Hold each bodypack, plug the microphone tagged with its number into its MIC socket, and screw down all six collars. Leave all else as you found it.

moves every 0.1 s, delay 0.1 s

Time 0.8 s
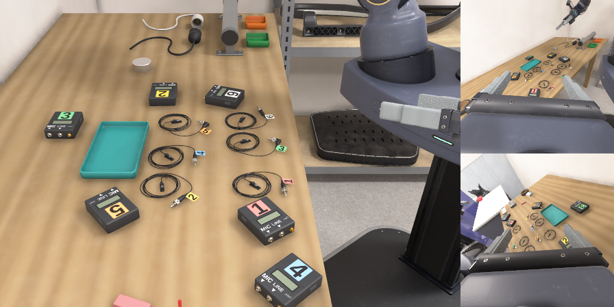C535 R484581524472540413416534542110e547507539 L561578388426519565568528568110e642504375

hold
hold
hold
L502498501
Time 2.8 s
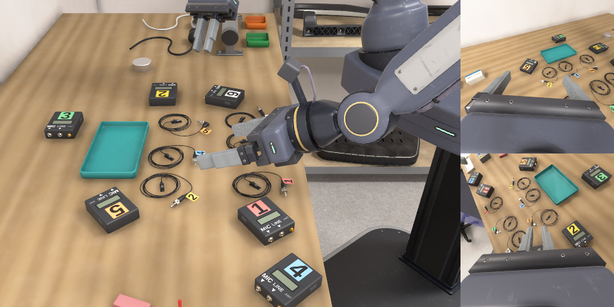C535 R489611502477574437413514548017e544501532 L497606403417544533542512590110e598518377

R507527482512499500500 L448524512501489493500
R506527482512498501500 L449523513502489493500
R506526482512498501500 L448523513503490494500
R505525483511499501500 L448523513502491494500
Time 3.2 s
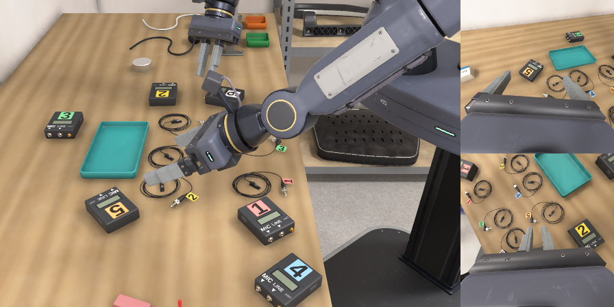C535 R491623495478584451412505547017e539503529 L474616409418553522529506595110e582531386

R503522486507499500500 L449523512502490494500
R501518491503500500500 L457523506502491496500
R500514495 L473524504502494498500
R500509497 L487520500
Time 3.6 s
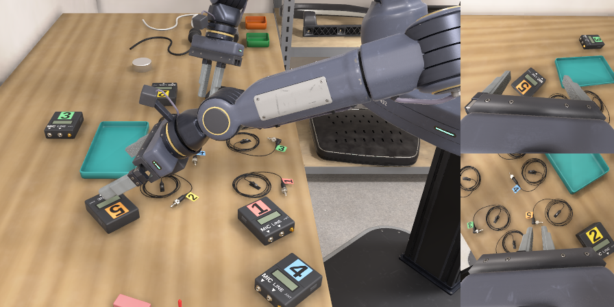C535 R492634489478588458412500547017e531509528 L453629414420559514517500598110e571564390

L496509498500499500500
hold
hold
hold
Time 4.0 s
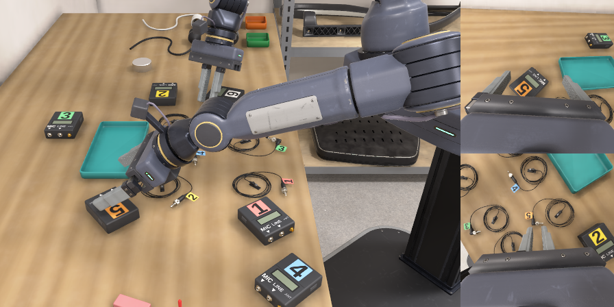C535 R492635489478588458412500547017e530510528 L452631414420559513516500599110e570568391

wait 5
R502499500 L503498500
hold
hold
hold
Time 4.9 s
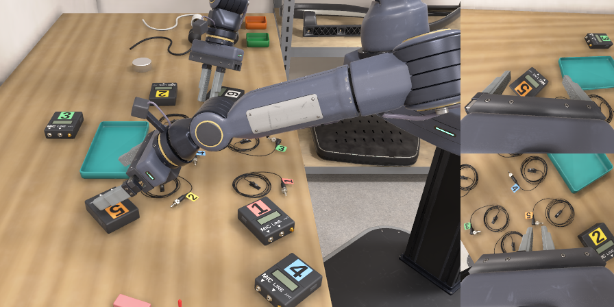C535 R492634489478588458412500547017e531510528 L452631414420559513516500599110e571568391

R500503494 L501504500
R499508487501501500500 L500510499
R498513482501502500500 L499515498500501500500
R498514480 L498516497
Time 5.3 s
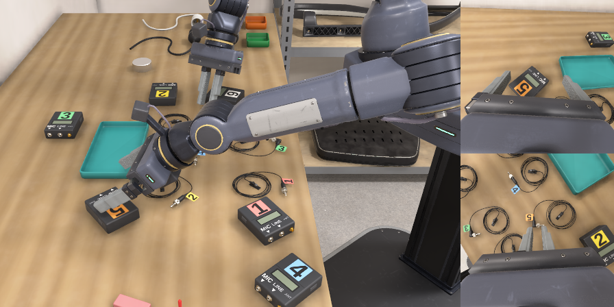C535 R491637485478589459412500548017e527514528 L451634413420559514517500599110e570573391

R499512485500502500500 L499515498
R500510492 L500513499
R500509496 L500512501
R500508498 L501514502
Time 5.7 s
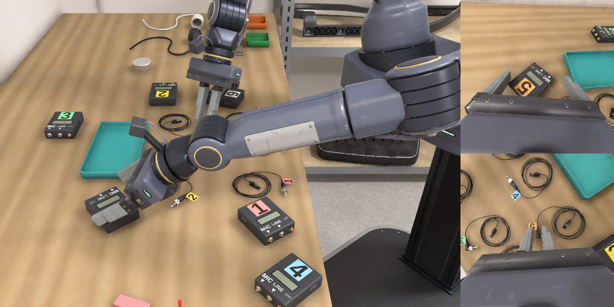C535 R490642480477589460413500550017e523521532 L450640412420558513517501598110e570579394

R500505499500500501500 L503512504
hold
L505508505
R501498499500500500483 L505508505503501498460
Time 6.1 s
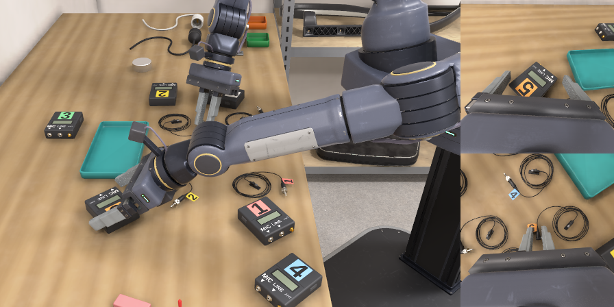C535 R490645480476588460413499550017e522524536 L449641411419558512517503598110e570581395

L505507505503501498460
L505507505504500498460
hold
L504503503502500499460
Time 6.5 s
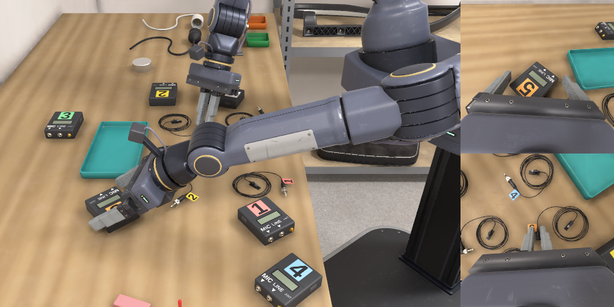C535 R490644480476588460413499550008e522523535 L449642412420558513518502598100e570582395

L503499501501500500490
L502498501501500500460
L502497500501500500490
L502498500500500500490
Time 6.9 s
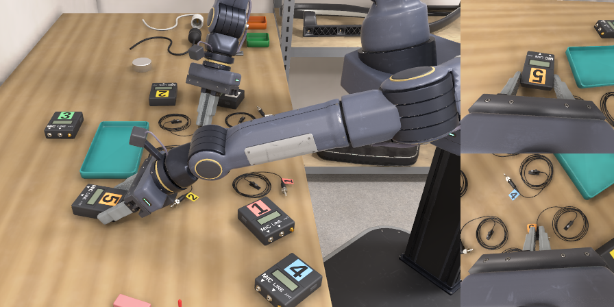C535 R490644480476588460413500550007e523523535 L450644413420559514518500598066e570583395

L502498500500500501490
R502500500
hold
hold
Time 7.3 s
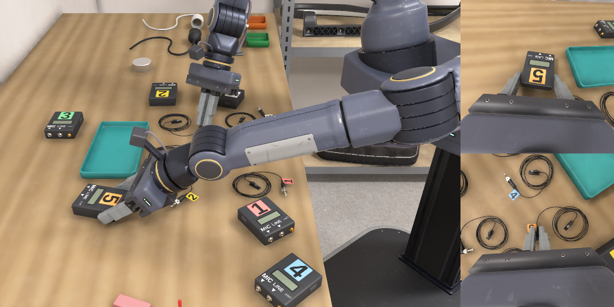C535 R490644480476588460413500550007e523523535 L450644413420559514518500598066e570583395

hold
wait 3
R502500500 L502498500
hold
hold
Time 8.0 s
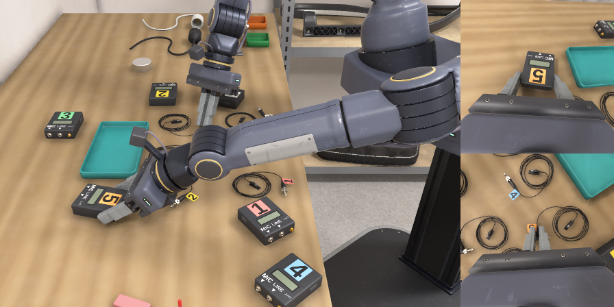C535 R490644480476588460413499550007e523523536 L450644413420559514518500598065e570583395

L502498500500500500510
L502498500500500500504
hold
L502498500500501500500
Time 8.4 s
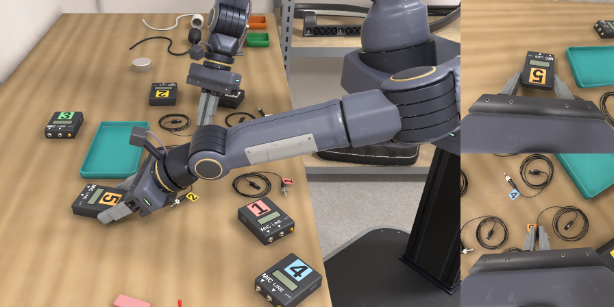C535 R490644480476588460413499550007e523524536 L450643413420559514518500598065e570583395

L502498500500505500500
L502499500500507500500
L502500500500505500500
L502499500
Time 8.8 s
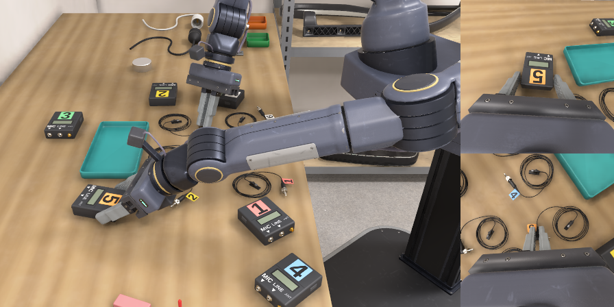C535 R490644480476588460413499550007e523524536 L450643413422559520525500597069e571586395

hold
L502498500500500501460
L502499500500500501460
L501499500500500500490
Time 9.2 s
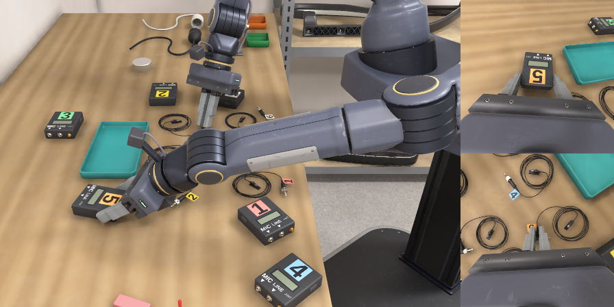C535 R490644480476588460413500550007e523524536 L450643413422559520525500597064e571586394

L501499500500500500490
L502499500500500500490
hold
hold
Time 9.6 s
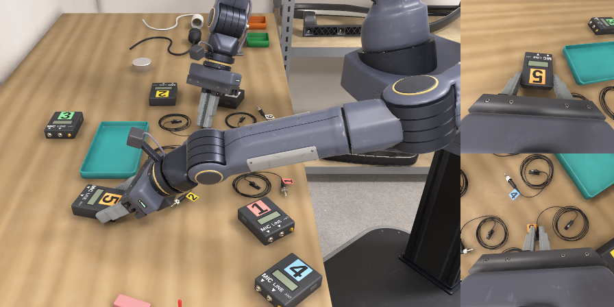C535 R490644480476588460413500550007e523524536 L450643413422559520526500597064e571586395

hold
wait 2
R502491500 L502495500
R502481499500499500500 L502491500
R502476497501492500500e509466455 L502485499
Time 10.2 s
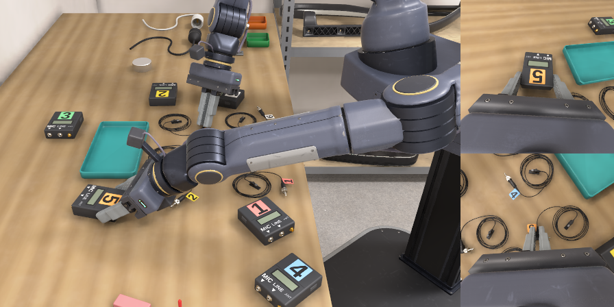C535 R490642480477588460413500550007e524518531 L450643413422559520526500597064e571585394

R502477497501485500500e509470453 L502483500
R502480498502480500500e507480462 L504481501500501501500
R502485498503472500500e503490470 L510478507499504501500
R504491498504466499500e497499477 L517478510498507501500
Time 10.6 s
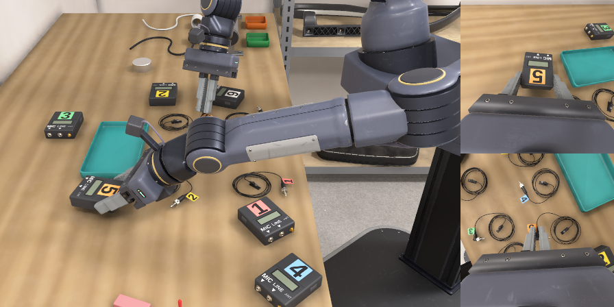C535 R490633479486589457404499527007e528509515 L451636413422559521527501596064e572579389

R504493498504463499500 L524483515497511502500
R503494499504464500500 L528488517496513502500
R503493499504464501500 L530489519496514502500
R503493499503464501500 L530489519496514502500
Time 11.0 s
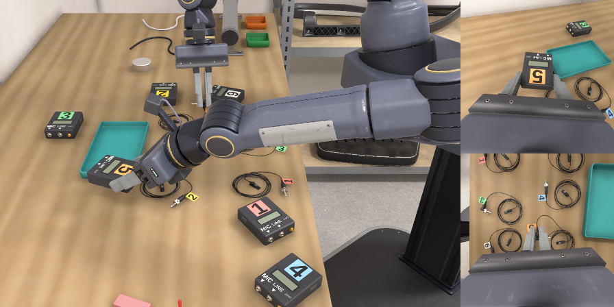C535 R491631478507591460402499480007e526509509 L459630419424559529539505592064e576573381

R502493500503464502500 L530490519497514502500e512492482
R501493500503464502500 L529490519497513503500e511495484
R501493499503464503500 L529490519497513503500e511498485
R501493500502464503500 L529490519497514503500e511501486
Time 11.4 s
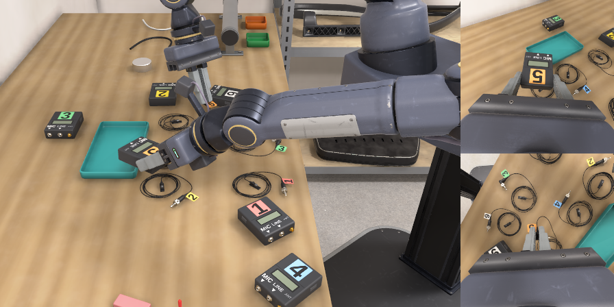C535 R491627478525594475431499428007e525511504 L473626428430558541558513581064e582568371

R500493500502463503500 L530489519497514503500e512503486
R499493500502465503500 L530490519497514503500
R499493500501465504500 L529490518497514504500
R500493500500463504500 L530491518498513504500
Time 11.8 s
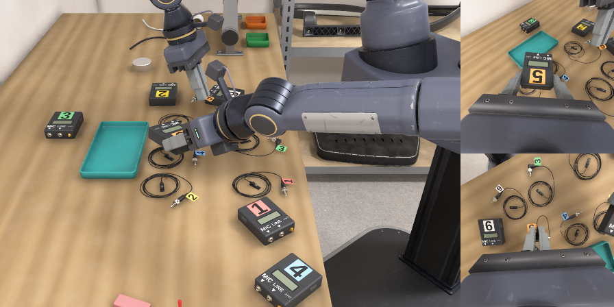C535 R491625478529595493479499402007e524511500 L485622436438558552573519566064e588569365

R499492500500464504500 L527490517498512503500
R498492499500465504500 L524491517498511503500
R499493498500467503500 L517493515499509503500
R501495495500473503500 L510495514499506502500
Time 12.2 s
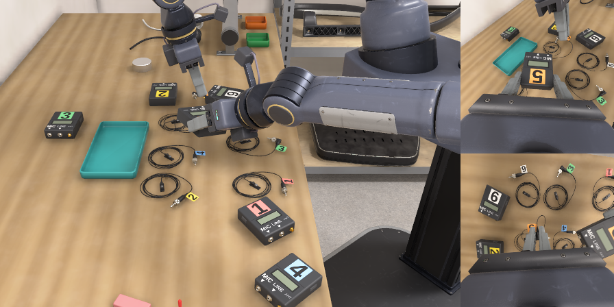C535 R490622478524597507531499405007e526509499 L495619443444557560582525552064e591570362

R506497488500484502500 L503497512
R509498486500494501500 L499498509
R506499491 L499499504
R503499497
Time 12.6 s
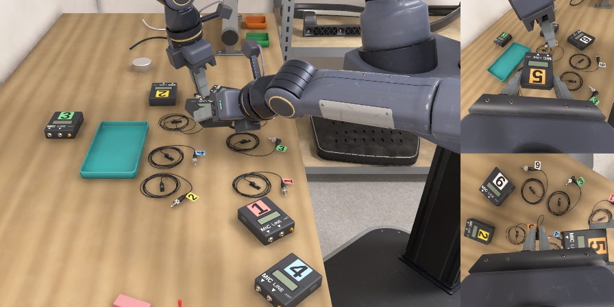C535 R491621474519597512551500414007e527508496 L496618447446557562583526549064e589569364

hold
hold
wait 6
R501498500
hold
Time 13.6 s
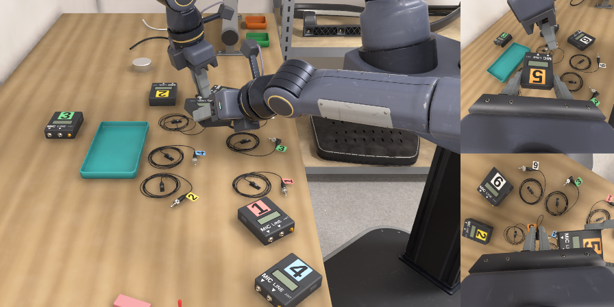C535 R492621473520597512550500414007e527508496 L496618447446557562583526549064e589569364

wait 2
R502498499 L501499501
R502497499499499500500 L500499502
R502497499499498500500 L500499502
R503497499 L500498502
